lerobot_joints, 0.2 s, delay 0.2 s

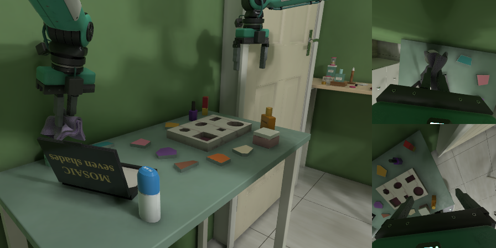R joints 84 24 -98 93 -96 80 -110, 587 -59 205, 0 0 -100, 0 -100 0, 110. L joints 77 73 -105 94 71 -59 44, 545 552 114, 15 15 -98, 27 -96 -10, 14. Torso joints 703. Camera -117 626 304, 81 -50 -31, -52 -85 1
{"right_j1.pos": 84.3, "right_j2.pos": 24.2, "right_j3.pos": -98.3, "right_j4.pos": 93.4, "right_j5.pos": -96.0, "right_j6.pos": 79.7, "right_j7.pos": -109.8, "right_grip.pos": 100, "left_j1.pos": 77.4, "left_j2.pos": 73.4, "left_j3.pos": -105.3, "left_j4.pos": 94.1, "left_j5.pos": 70.5, "left_j6.pos": -58.6, "left_j7.pos": 44.2, "left_grip.pos": 13, "t1.pos": 703.3}

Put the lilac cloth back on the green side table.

{"right_j1.pos": 84.2, "right_j2.pos": 24.2, "right_j3.pos": -98.3, "right_j4.pos": 93.3, "right_j5.pos": -96.1, "right_j6.pos": 79.7, "right_j7.pos": -109.9, "right_grip.pos": 100, "left_j1.pos": 76.6, "left_j2.pos": 76.6, "left_j3.pos": -108.7, "left_j4.pos": 109.1, "left_j5.pos": 66.0, "left_j6.pos": -60.6, "left_j7.pos": 56.7, "left_grip.pos": 7, "t1.pos": 703.6}
